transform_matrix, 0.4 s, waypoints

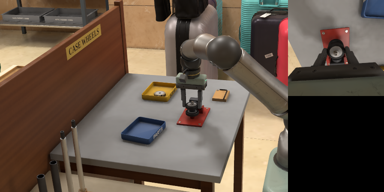R 450 -158 69, 0 0 -100, 100 0 0, 51. Base. Camera 29 1478 885, 32 -85 -42, -94 -33 -6
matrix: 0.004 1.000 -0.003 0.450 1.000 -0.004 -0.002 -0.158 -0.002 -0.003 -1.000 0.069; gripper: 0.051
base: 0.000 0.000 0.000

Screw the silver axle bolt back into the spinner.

matrix: 0.006 1.000 -0.002 0.450 1.000 -0.006 -0.001 -0.158 -0.001 -0.002 -1.000 0.073; gripper: 0.064
